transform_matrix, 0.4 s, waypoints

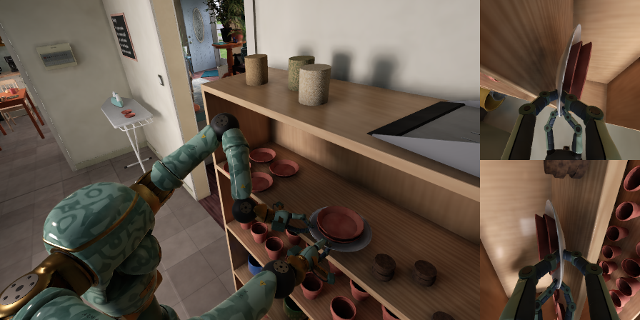R 508 170 43, 50 83 -26, -7 -26 -96, 0, tips 0 -1 95, 0 5 96. L 460 218 42, 95 18 -27, 26 9 96, 0, tips 0 2 95, 0 -3 96. Camera 492 -251 538, -34 78 -53, 93 35 -9
right matrix: 0.863 -0.070 0.500 0.508 -0.500 -0.258 0.827 0.170 0.071 -0.964 -0.257 0.043; gripper: 0.000; thumb: 0.000 -0.001 0.095; index: 0.000 0.005 0.096
left matrix: -0.201 0.257 0.945 0.460 0.979 0.087 0.185 0.218 -0.035 0.962 -0.269 0.042; gripper: 0.000; thumb: 0.000 0.002 0.095; index: 0.000 -0.003 0.096

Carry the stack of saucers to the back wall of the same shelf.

right matrix: 0.878 -0.141 0.457 0.465 -0.477 -0.184 0.859 0.285 -0.037 -0.973 -0.229 0.044; thumb: 0.000 0.025 0.071; index: 0.000 -0.029 0.057
left matrix: -0.230 0.258 0.938 0.424 0.973 0.053 0.224 0.336 0.008 0.965 -0.263 0.044; thumb: 0.000 -0.023 0.071; index: 0.000 0.031 0.058
